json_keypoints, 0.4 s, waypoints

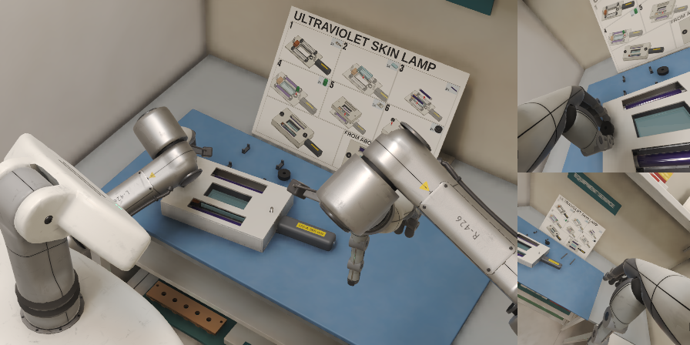R 487 -169 368, 0 0 -100, 100 0 0, 104, tips 9 -10 133, 25 112 135, 7 113 135, -11 113 131. L 661 348 73, 0 -2 -100, -87 -50 1, 24, tips 15 -31 134, 25 -71 136, 7 -71 136, -10 -44 71. Base. Camera -280 -514 1315, 58 42 -70, 60 -80 2
{"right": {"points": [487.7, -168.9, 487.7, 425.6, -169.1, 367.9, 549.3, -169.1, 367.6], "thumb": [8.8, -10.0, 133.1], "index": [24.9, 112.3, 134.9], "middle": [6.5, 112.7, 135.3], "ring": [-11.4, 113.1, 131.3]}, "left": {"points": [661.3, 350.3, 193.3, 642.2, 336.9, 73.5, 680.4, 359.0, 73.1], "thumb": [15.3, -30.6, 134.0], "index": [25.5, -70.7, 135.9], "middle": [6.7, -71.2, 135.5], "ring": [-10.3, -43.8, 71.2]}, "base": [0.0, 0.0, 0.000]}

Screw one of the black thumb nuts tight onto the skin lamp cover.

{"right": {"points": [488.0, -169.7, 487.4, 426.0, -169.8, 367.5, 549.7, -169.8, 367.4]}, "left": {"points": [662.3, 347.1, 194.5, 651.5, 339.2, 74.5, 673.4, 355.0, 74.6], "thumb": [15.5, -35.0, 133.5], "index": [25.0, -65.6, 134.6], "middle": [6.8, -67.4, 134.5], "ring": [-10.3, -43.9, 71.6]}}
